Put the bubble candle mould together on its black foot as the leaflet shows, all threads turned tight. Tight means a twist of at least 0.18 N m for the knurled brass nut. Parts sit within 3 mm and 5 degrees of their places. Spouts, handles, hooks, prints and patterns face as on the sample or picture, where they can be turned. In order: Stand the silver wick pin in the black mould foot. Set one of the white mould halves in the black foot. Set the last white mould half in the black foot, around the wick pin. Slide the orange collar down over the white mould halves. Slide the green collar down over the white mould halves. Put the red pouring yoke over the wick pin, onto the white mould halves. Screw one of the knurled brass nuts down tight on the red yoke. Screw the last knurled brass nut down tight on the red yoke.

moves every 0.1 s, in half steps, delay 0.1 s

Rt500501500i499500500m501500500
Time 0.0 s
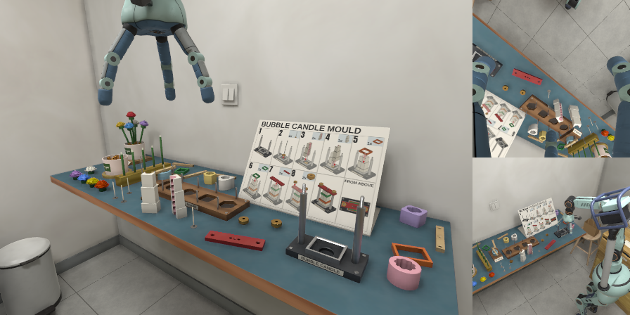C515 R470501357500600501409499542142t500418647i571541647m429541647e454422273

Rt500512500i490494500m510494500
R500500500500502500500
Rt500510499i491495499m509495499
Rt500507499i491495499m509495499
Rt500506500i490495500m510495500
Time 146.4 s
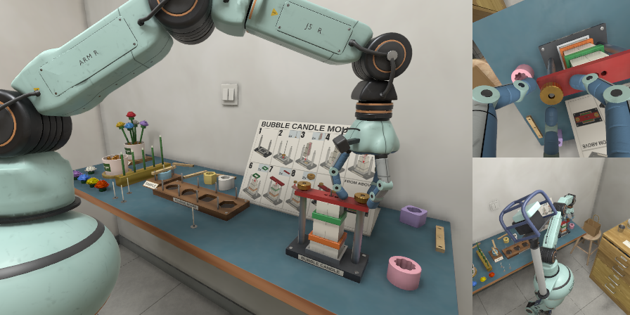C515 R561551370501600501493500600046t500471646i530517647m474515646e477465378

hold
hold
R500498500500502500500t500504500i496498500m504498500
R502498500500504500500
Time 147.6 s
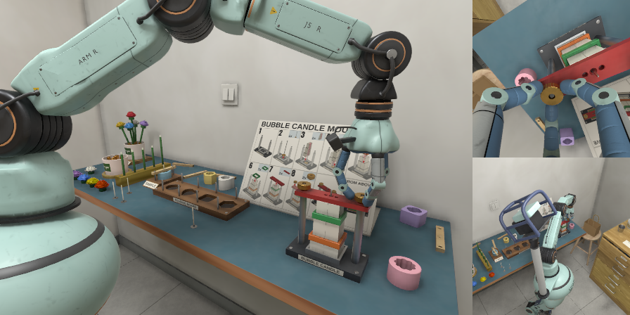C515 R561551370501600500518499598026t500480647i519510647m482512647e477464378

R500502500500594500500t500512494i483492490m517489490
R500500500500596500500t500513494i482492490m517489490
R500498500500596500500i482493491m516489491
R500500500500596500500t500512495
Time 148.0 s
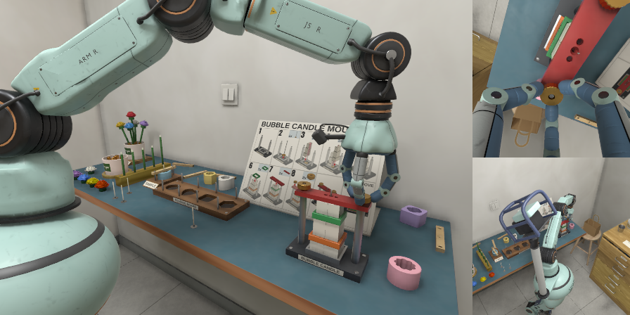C515 R561551370501600500577499564023t500481646i518508646m483511646e477464378

R500498500500596500500i481495491m515488491
R500498500500598500500
R500500500500598500500i479498491m513486492
R500498502500590500500
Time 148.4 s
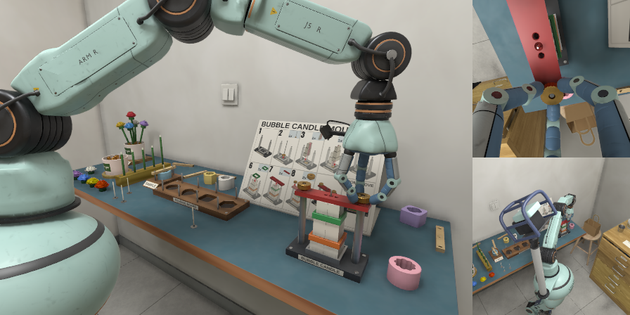C515 R561551370500600500600500498023t500481646i520505646m486513645e477465378

R502498502500556500500i477502491m509482492
R502500500500522500500t500512494i477505491m508480491
Ri478507492m509478490
Ri478508492m508477490
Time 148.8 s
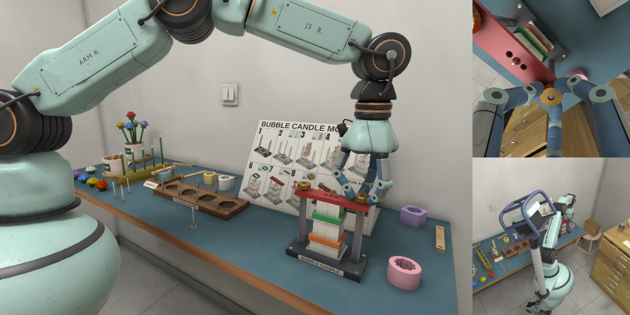C515 R561551371500600500594500465023t500481646i519502645m487515646e478465378

Rt500509496i484503494m509484493
Rt500503499i495501499m503495499
Rt500499500i501500500m499501500
Rt500497500i502502500m497501500
Rt500495500i503504500m495502500
Rt500494500i505507500m492500500
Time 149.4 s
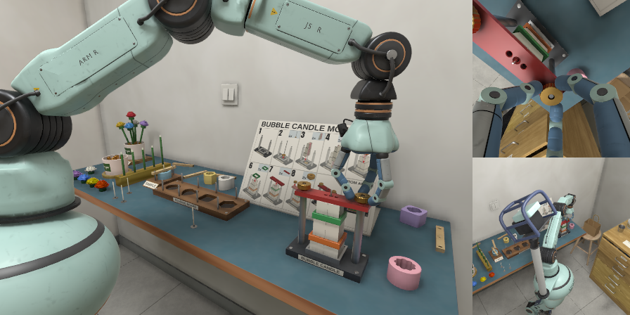C515 R561551370500600500593500465029t500477646i522503645m484517646e478465378

Ri505508501m493498501
Ri501508501
Rm497498501
hold
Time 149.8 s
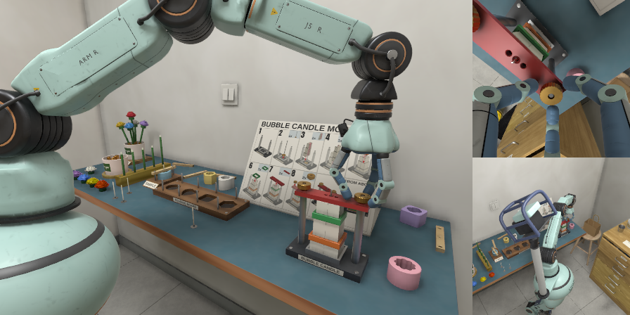C515 R561551370500600500593500464038t500473646i525511646m478515647e478465378

Rt500500501m499499500
hold
Ri500501500
Rt500505500i496499501m505497500
Rt500506500
Rt500506500i496498500m505497500
